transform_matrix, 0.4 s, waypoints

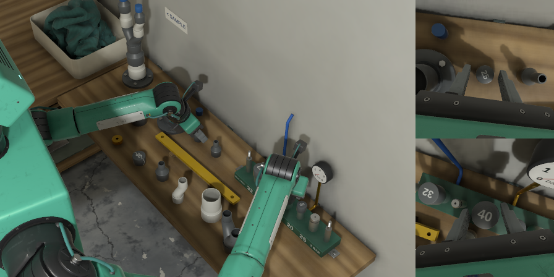R 725 17 837, 34 30 -89, 65 -76 0, 55. L 637 364 787, 45 4 -89, 11 -99 1, 49. Base. Camera 49 -854 2190, 31 61 -73, 89 -46 -1
right matrix: 0.677 0.652 0.341 0.725 0.580 -0.758 0.298 0.017 0.453 -0.004 -0.892 0.837; gripper: 0.055
left matrix: 0.886 0.110 0.449 0.637 0.103 -0.994 0.041 0.364 0.451 0.010 -0.892 0.787; gripper: 0.049
base: 0.000 0.000 0.000

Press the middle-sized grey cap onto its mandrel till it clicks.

right matrix: 0.678 0.652 0.340 0.725 0.580 -0.758 0.298 0.017 0.452 -0.005 -0.892 0.837
left matrix: 0.887 0.109 0.450 0.640 0.103 -0.994 0.038 0.363 0.451 0.012 -0.892 0.781
